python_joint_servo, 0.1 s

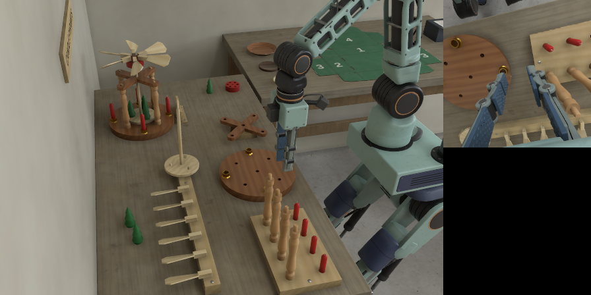R joints 2 6 17 117 -2 58 16, 402 92 168, 0 0 -100, 0 100 0, 36. Torso joints 296. Base. Camera 823 1000 900, -22 -79 -58, -96 27 -1
arm.servo_j([0.038, 0.104, 0.299, 2.035, -0.040, 1.011, 0.284])
arm.gripper.move(0.036)
torso.move(0.296)
base.move(0.000, 0.000, 0.000)

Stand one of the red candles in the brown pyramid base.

arm.servo_j([-0.047, 0.175, 0.342, 2.063, -0.069, 0.914, 0.428])
